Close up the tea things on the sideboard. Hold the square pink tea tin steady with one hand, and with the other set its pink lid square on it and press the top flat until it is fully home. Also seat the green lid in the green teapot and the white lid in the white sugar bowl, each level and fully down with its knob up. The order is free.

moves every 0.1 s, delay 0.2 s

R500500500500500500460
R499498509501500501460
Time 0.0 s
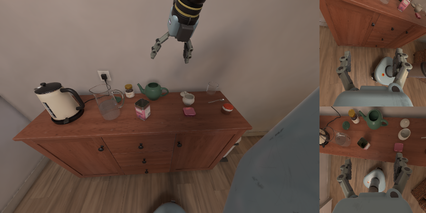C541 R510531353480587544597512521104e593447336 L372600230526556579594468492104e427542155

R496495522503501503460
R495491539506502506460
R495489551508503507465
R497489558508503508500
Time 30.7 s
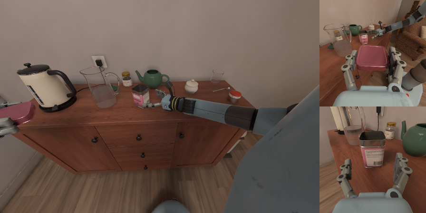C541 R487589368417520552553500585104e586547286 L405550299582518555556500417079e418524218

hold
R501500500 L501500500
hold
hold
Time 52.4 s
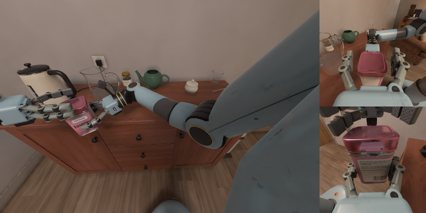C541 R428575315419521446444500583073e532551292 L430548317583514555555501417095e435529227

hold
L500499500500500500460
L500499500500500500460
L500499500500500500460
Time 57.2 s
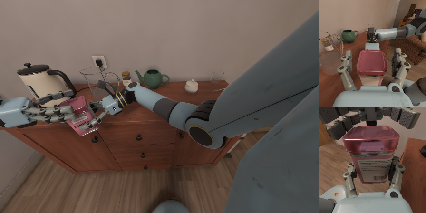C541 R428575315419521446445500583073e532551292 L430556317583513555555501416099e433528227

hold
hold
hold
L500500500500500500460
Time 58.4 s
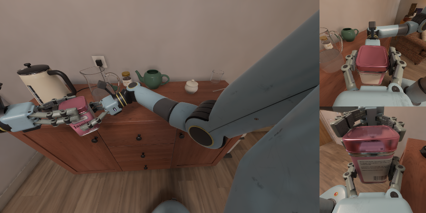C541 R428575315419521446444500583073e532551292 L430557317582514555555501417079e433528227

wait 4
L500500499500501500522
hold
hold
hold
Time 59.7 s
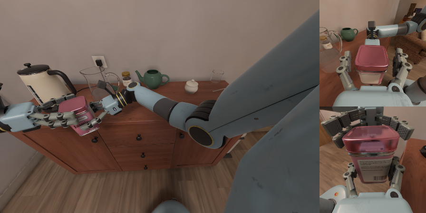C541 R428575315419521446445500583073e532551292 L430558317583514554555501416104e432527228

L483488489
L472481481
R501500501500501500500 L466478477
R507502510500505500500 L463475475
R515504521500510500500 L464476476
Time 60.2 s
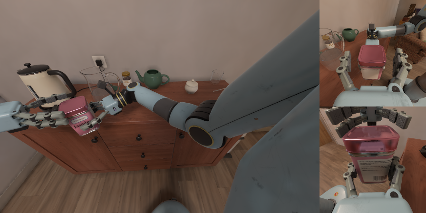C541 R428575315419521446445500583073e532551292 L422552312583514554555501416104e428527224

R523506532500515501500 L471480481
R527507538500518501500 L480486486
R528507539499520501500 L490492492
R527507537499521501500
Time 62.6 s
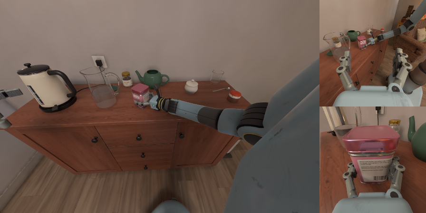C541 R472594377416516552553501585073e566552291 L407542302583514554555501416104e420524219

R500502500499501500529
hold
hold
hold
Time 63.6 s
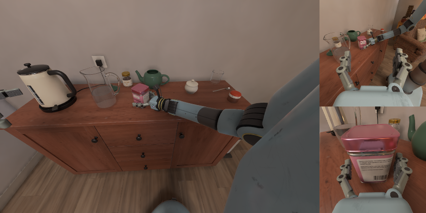C541 R472595377417517553554502584104e565552291 L407542302583514554555501416104e420524219

R532483479
R532476478501498501500
R521462481504496503500
R507449486506494504500
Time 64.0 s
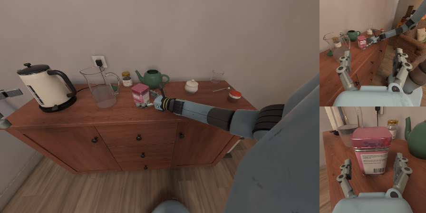C541 R482589370416517552553501585104e581549287 L407542302583514554554501416104e419524219

R495440492507492504500 L500500500
R489439497507490504460
R484439502506489503460
R479440507505488501460
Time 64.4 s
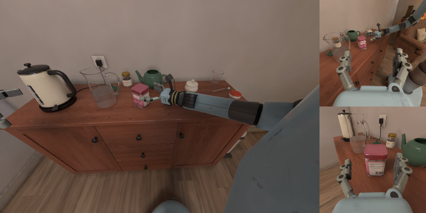C541 R483567366411510544544496590104e593541292 L407542302583514554555501416104e420524219

R474442511504488499460
R472446514503488497460
R470450517500489495472
R468454521499490492500
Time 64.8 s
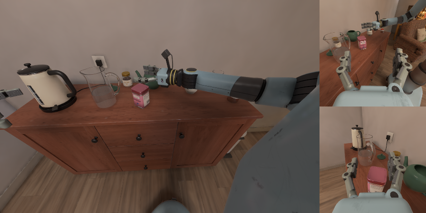C541 R475547368405508531531491595064e593533307 L407542302583514554555501416104e420524219

R467458525497492490500
R466461527496494488500
R465464530495497486500
R464467532495499485500
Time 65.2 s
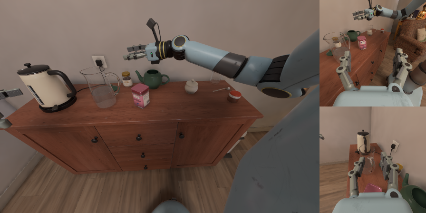C541 R462530377404520518517491598044e576532321 L407542302583514554555501416104e420524219

R463470533494501484500
R462473534493502483500
R461475536493504483500
R461478538494506484500
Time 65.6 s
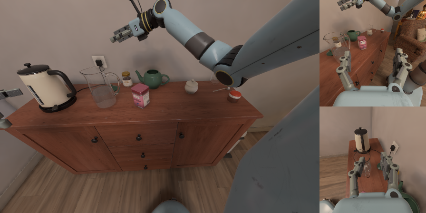C541 R448517391410542515514495599044e545525332 L407542302583514554555501416104e420524219

R463481538495508485500
R465484536496509486500
R470488531497508489500
R476491525498506492500
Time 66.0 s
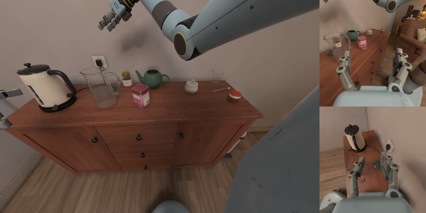C541 R433509406423561516521501598044e516502337 L407542302583514554555501416104e420524219

R486495515500504495500
hold
hold
R500501501501501500500
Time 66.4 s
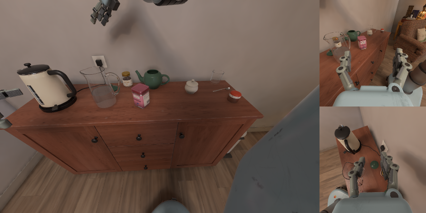C541 R424506415431569519528501596044e506481338 L407543302583514554555501416104e420524219

hold
hold
hold
R501503500 L501503500
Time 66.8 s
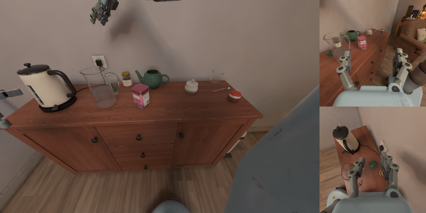C541 R424506415431569520528500596044e506482338 L407542302583514554555501416104e420524219

R500508500e500507500 L501508500e501509499
R500513500e500514501 L500513499e501517499
R500518500e499521501 L500518499e501523499
R500521500e500525501 L500521500e500523500
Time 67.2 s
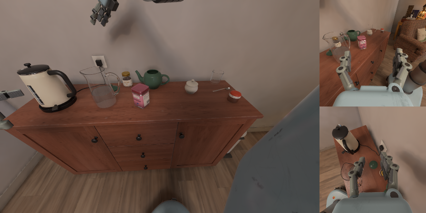C541 R424506415431569520528500596044e506483338 L407543302583514554555501416104e420525219

R501526499e500528501 L501526500e500524500
R501529499e500530501 L500528500e500524500
R500525500e500528501 L500525500e500525500
R500524500e500527501 L500524499e500526500
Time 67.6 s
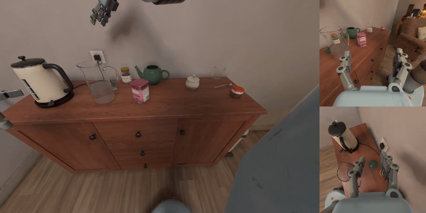C541 R424508415431569520528500596044e506484338 L408544302583514554555501416104e420525219

R500522499e500526501 L500523499e500526499
R501522499e500526501 L500522499e500526499
R500522499e499526501 L500521500e501526499
R500523500e500527501 L500523500e501526500
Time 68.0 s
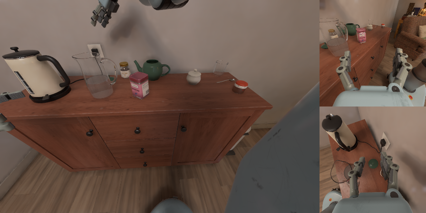C541 R424508415431569520528500596044e506487339 L408545302583514554555501416104e420527219

R500522500500500500500e499527501 L501523500e501527500
R501522500e500527502 L500522500500500499500e501527499
R501523499e500528502 L501523500e501527499
R500523499e500528501 L500522499e500527499
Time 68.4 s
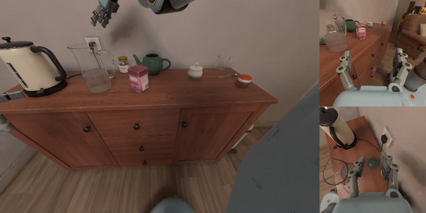C541 R424508415431569520529500596044e506489339 L408544302583514554555501416104e420528219

R500523499e499527502 L500522499e501527499
R500520500e499526502 L500521499e500527499
R500521500e499527502 L500522500e501527500
R500521499e499528502 L500522500e501528500
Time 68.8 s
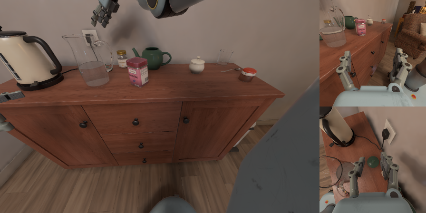C541 R425508415431570520528500596044e507491339 L408544301583513554555500416104e421529218

R500523499e500529502 L500523500e501528500
R501522499e500528502 L501522500e501528499
R501522500e500527502 L501521500e501527499
R500521500e499527502 L500520500e501527500
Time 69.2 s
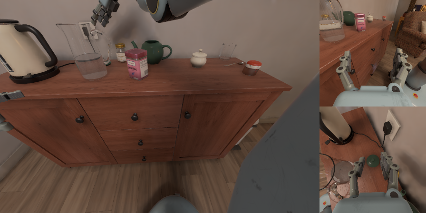C541 R425507414431570520528500596044e507493340 L408544301583513554555500416104e421531218

R500522499e499528503 L500521499500500500500e500528499
R500521499e499528503 L500521499e500528499
R501518499e500527503 L500519500e500527499
R501514500e499524504 L500515500e500527500
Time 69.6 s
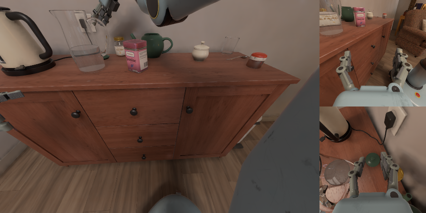C541 R425507414431570520528500596044e507494340 L409543300583513554555500416104e422531217

R501509500e499518503 L500510500e500521500
hold
hold
hold
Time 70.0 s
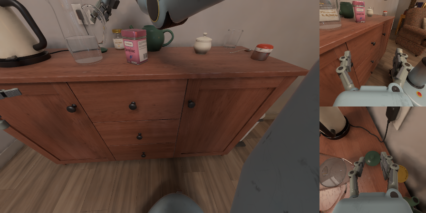C541 R426504414431570520529500596044e507495341 L409541300583513554555500416104e422533217

R500501499
hold
hold
R492510501
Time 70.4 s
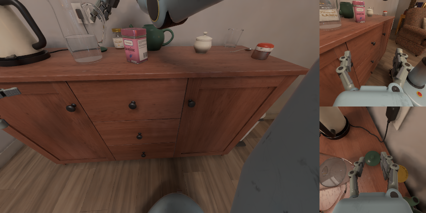C541 R426504414431569520529500596044e507495341 L409541300583513554555500416104e422533217

R483522503500501500500
R478533504
R479536504
R486537503
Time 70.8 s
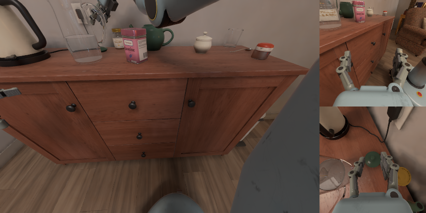C541 R420512415431570520529500596044e504493340 L409541300583513554555500416104e422533217

R491535501
R496530501
R497523501
R499512501
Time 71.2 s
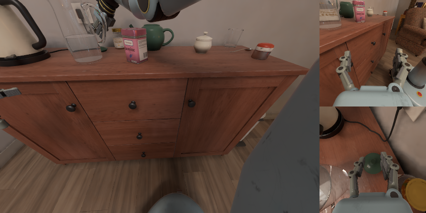C541 R416524415431569520529501596044e501491339 L409541300583513554555500416104e422533217

hold
hold
R500499499
hold
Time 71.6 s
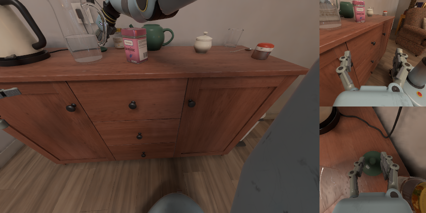C541 R415529416431569521529500596044e501491339 L409541300583513554555500416104e422533217

hold
R500500500500501500460
R500500500500501500460
R500500499500500500460
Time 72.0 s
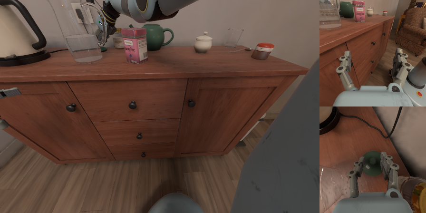C541 R415529416431569521529500596043e501491339 L409541300583513554555500416104e422533217

R501499499500500500465
hold
hold
hold
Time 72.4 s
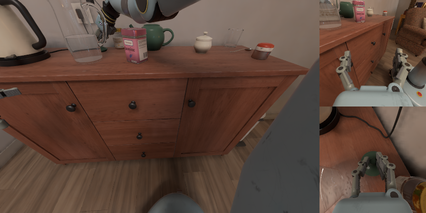C541 R415529416431569521530500595019e501492338 L409541300583513554555500416104e422533217

hold
R500499500
hold
hold
hold
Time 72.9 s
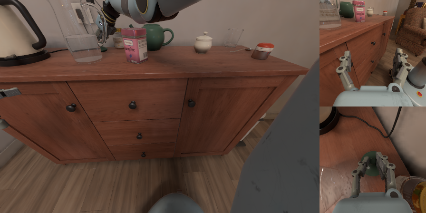C541 R415529416431569521530500595019e501491339 L409541300583513554555500416104e422533217

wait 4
R501486499
R502471499
R504457499
R505452498
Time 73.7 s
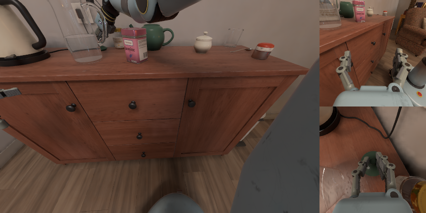C541 R416524416431569522530500595019e501491339 L409541300583513554555500416104e422533217

R511449499
R519450500
R531455502500502500500
R540462503500503500500 L501499500500500501500
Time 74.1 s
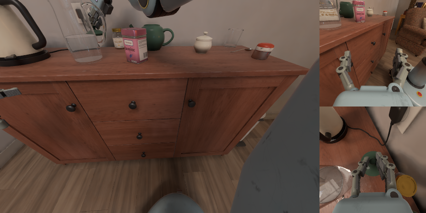C541 R420505415432570522531500595019e503489341 L409541300583513554555500416104e422533217

R547468504500503500500
R550471504500502501500
R552477505499502501500
R555483505499502500500
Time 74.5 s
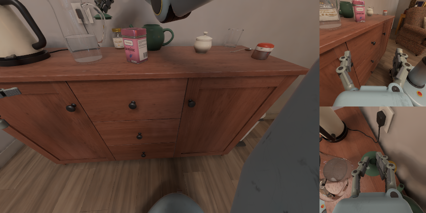C541 R437491417432569526535499594019e512493345 L409541300583514554555501416104e422533217

R557491505
R558497506
R558501506
R558502506
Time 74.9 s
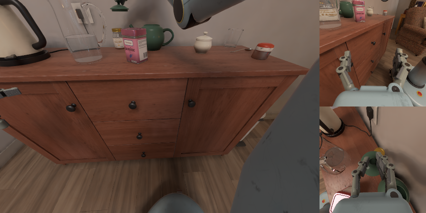C541 R462487419433569527537500593019e529496349 L409541300583514554555501416104e422533217

R558503506
R558505506
R558508505
R555510504500500500500
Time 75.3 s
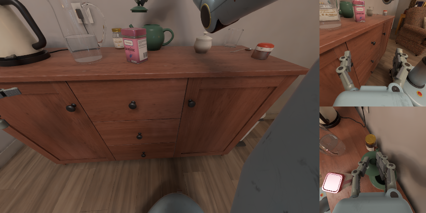C541 R484489422433569526536500593019e550497351 L409541300583514554555501416104e422533217

R546509502
R533507501
R518504501
hold
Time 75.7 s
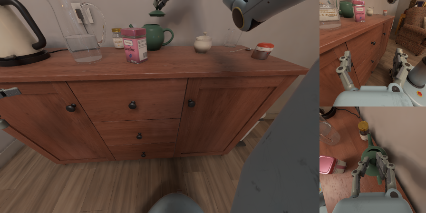C541 R500492423433569526536500593019e570494348 L409541300583514554555501416104e422533217

hold
R500499499
hold
hold
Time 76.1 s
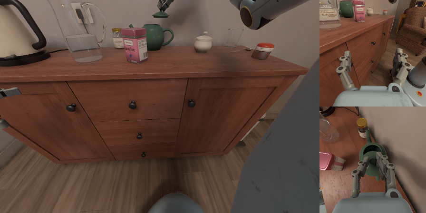C541 R502493423433569526536500593019e572494348 L409541300583514554555501416104e422533217

R491500503
R481502507500501500500
R472507509
R471512509
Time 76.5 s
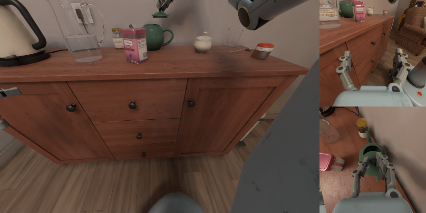C541 R498493424433569526536500593019e567495349 L409541300583514554555501416104e422533217

R481515506
R492515503
R500514500
R500511499
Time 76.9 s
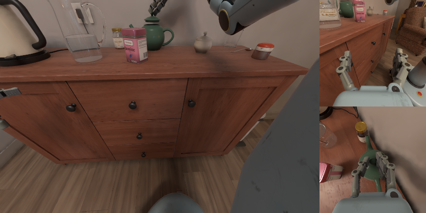C541 R490500427433569527537500593019e558498349 L409541300583514554555501416104e422533217

hold
hold
R501499500
hold
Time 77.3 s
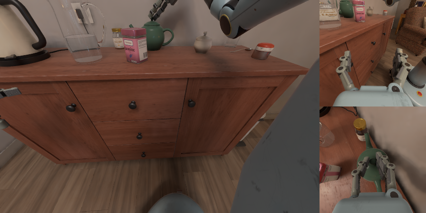C541 R490502427433569527537500593019e559500349 L409541300583514554555501416104e422533217

hold
R500499499500500500521
hold
hold
hold
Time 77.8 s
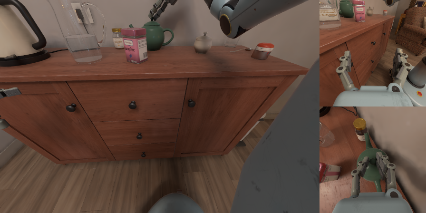C541 R490502427433569527537500593038e559500349 L409541300583514554555501416104e422533217

hold
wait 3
R502488499
R505475496500500500540
R511465487500500500540
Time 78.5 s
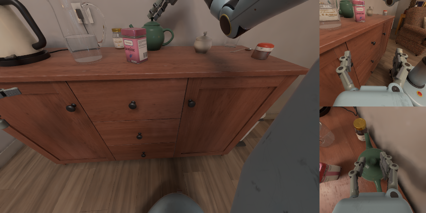C541 R491501427433569527537500593041e559499349 L409541300583514554555501416104e422533217

R517466477500500500540
R523469468500500500540
R525474463499500500538
R522480466
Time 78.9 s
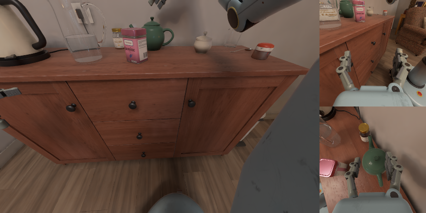C541 R497488419433569527538500593080e569494348 L409541300583514554555501416104e422533217

R516485473
R508492485
hold
R500500499
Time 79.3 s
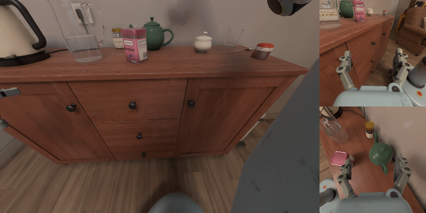C541 R503482409434570527538500592104e587485344 L409541300583514554555501416104e422533217

hold
hold
hold
hold
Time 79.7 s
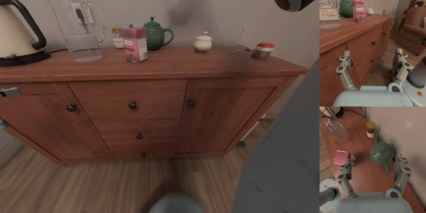C541 R503482409433570526537501593104e587484344 L409541300583514554555501416104e422533217

hold
hold
hold
hold
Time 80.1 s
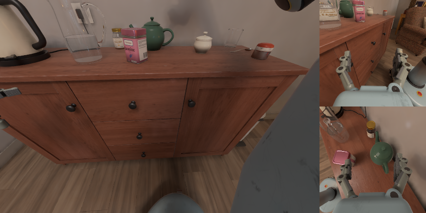C541 R503482409433570526537501593104e587484344 L409541300583514554555501416104e422533217

hold
hold
hold
hold
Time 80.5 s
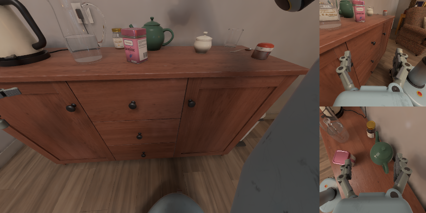C541 R503482409433570526537501593104e587484344 L409541300583514554555501416104e422533217

done
